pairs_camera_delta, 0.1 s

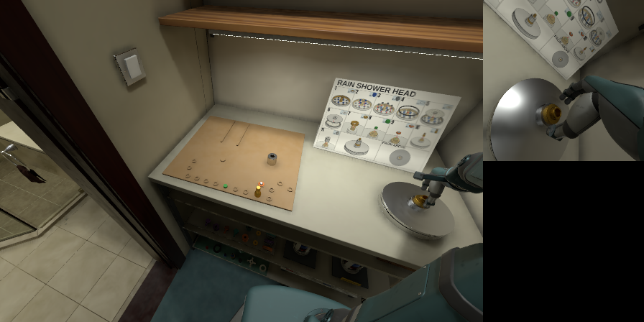R 579 108 583, 13 77 63, 59 -57 57, 59, tips 15 10 124, 23 84 126, 6 84 125. Base. Camera 581, 0 -70 -72

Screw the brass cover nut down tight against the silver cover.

position x=-1 y=+5 z=+6 rotation rx=-0.5 ry=-0.3 rz=-2.5 grip=-8 thumb thumb_x=+0 thumb_y=+4 thumb_z=+0 index index_x=+0 index_y=-4 index_z=+0 middle middle_x=+0 middle_y=-5 middle_z=+0 | base forward=+0 left=+0 turn_left=+0.0
